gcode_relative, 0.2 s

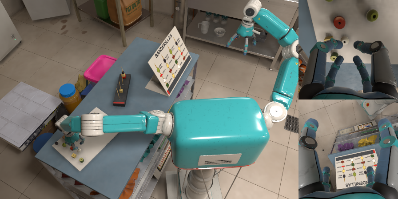R 438 -204 436, 0 0 -100, 0 100 0, 126, tips 0 -73 123, 72 0 123, 0 72 123, -72 0 123. L 82 743 83, 1 0 -100, 99 12 1, 32, tips 0 23 123, 23 0 123, 0 -23 123, -23 0 123. Base. Camera -608 288 1313, 62 2 -78, -3 -100 -5

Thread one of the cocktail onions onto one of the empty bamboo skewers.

T2 G91 G1 X-7.9 Y4.2 Z-10.9 A-0.1 B-0.1 C0.4 S32.1
